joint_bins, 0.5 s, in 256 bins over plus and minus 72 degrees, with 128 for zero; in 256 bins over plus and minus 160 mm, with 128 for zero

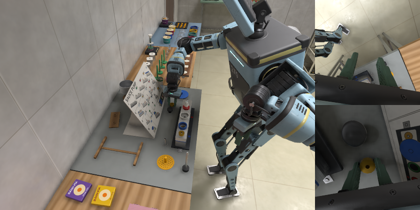R joints 88 37 -95 103 -111 77 6, 437 -163 16, 0 0 -100, 89 -45 0, 31. L joints 147 99 -107 140 103 -108 -17, 255 403 278, -1 0 -100, 88 48 -1, 41. Torso joints 469. Base. Camera 630 904 916, -7 -76 -64, -99 11 -3

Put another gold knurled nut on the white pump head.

137 130 128 136 135 133 115 53 128 128 128 128 128 128 128 95 128 128 128 128
